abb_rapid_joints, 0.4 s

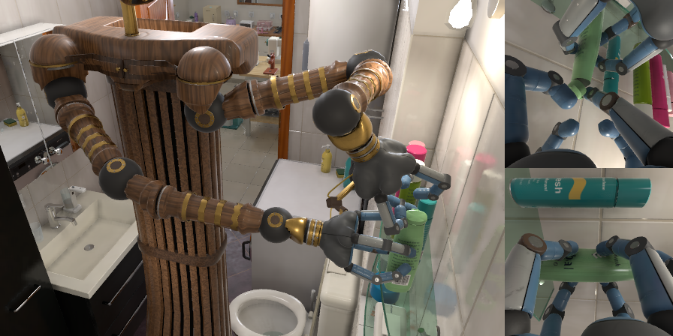R joints -48 77 -80 45 18 0 100, 361 813 107, -4 100 -5, 70 6 71, 47, tips 0 -36 177, 31 -2 178, -2 31 177, -33 3 177. L joints 107 106 -77 114 -107 114 -99, 345 807 210, -24 59 -77, -23 -81 -54, 14, tips 0 0 178, 34 0 132, 0 -34 132, -34 0 132. Torso joints 790. Camera 1080 697 713, -82 -26 -52, -30 96 0
T_ROB_R: MoveAbsJ [-47.9,76.6,-80.0,44.9,18.4,0.1,99.9], vmax, fine, tool0;
T_ROB_R: g_MoveTo 47.0;
T_ROB_R: Set_thumb [0.0,-35.9,177.3];
T_ROB_R: Set_index [31.1,-1.9,177.6];
T_ROB_R: Set_middle [-2.4,30.7,177.4];
T_ROB_R: Set_ring [-33.3,3.1,177.4];
T_ROB_L: MoveAbsJ [106.6,105.5,-77.0,113.7,-106.8,113.7,-98.6], vmax, fine, tool0;
T_ROB_L: g_MoveTo 14.1;
T_ROB_L: Set_thumb [0.0,-0.1,178.4];
T_ROB_L: Set_index [34.0,-0.2,132.2];
T_ROB_L: Set_middle [0.1,-33.8,132.4];
T_ROB_L: Set_ring [-34.0,-0.3,131.8];
Set_torso [790.1];

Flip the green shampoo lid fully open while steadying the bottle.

T_ROB_R: MoveAbsJ [-48.0,76.5,-79.8,44.9,18.2,0.1,99.8], vmax, fine, tool0;
T_ROB_R: g_MoveTo 31.7;
T_ROB_R: Set_thumb [0.0,-22.0,171.3];
T_ROB_R: Set_index [11.1,11.1,167.6];
T_ROB_R: Set_middle [11.6,12.7,168.4];
T_ROB_R: Set_ring [-16.2,-12.0,169.3];
T_ROB_L: MoveAbsJ [105.1,109.6,-79.3,111.3,-103.9,110.5,-98.0], vmax, fine, tool0;
T_ROB_L: g_MoveTo 14.2;
T_ROB_L: Set_thumb [0.0,0.2,179.0];
T_ROB_L: Set_index [34.2,-0.2,132.1];
T_ROB_L: Set_middle [0.0,-33.3,132.6];
T_ROB_L: Set_ring [-34.1,-0.3,131.7];
